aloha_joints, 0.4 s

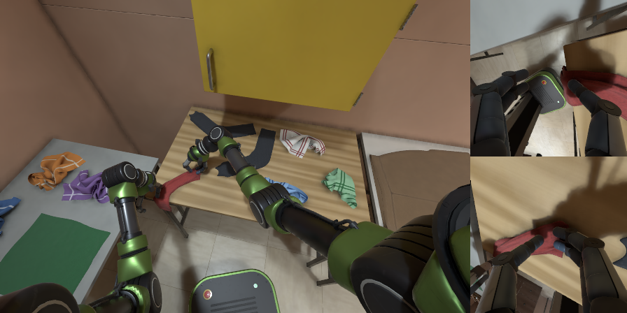R joints -19 33 54 58 -78 95, 614 101 803, -3 31 -95, 9 -95 -31, 14, tips 0 -16 146, 12 15 147, -12 15 147. L joints 11 4 106 20 -92 132, 483 286 812, -18 16 -97, 73 -64 -24, 62, tips 0 40 146, 12 -38 146, -12 -39 146. Torso joints 600. Base. Head -9 54. Camera 105 -10 1595, 57 -9 -81, -15 -99 0
[0.190, 0.064, 1.843, 0.354, -1.607, 2.306, 0.49, 0.000, 0.040, 0.146, 0.012, -0.038, 0.146, -0.012, -0.039, 0.146, -0.327, 0.579, 0.944, 1.011, -1.353, 1.652, 0.11, 0.000, -0.016, 0.146, 0.012, 0.015, 0.147, -0.012, 0.015, 0.147, 0.600, 0.000, 0.000, 0.000, -0.152, 0.951]

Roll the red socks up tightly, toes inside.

[0.190, 0.064, 1.841, 0.350, -1.608, 2.307, 0.37, 0.000, 0.035, 0.146, 0.012, -0.039, 0.146, -0.012, -0.039, 0.146, -0.303, 0.633, 0.848, 1.020, -1.385, 1.576, 0.16, 0.000, -0.016, 0.146, 0.012, 0.021, 0.149, -0.012, 0.021, 0.149, 0.599, 0.000, 0.000, 0.000, -0.152, 0.949]
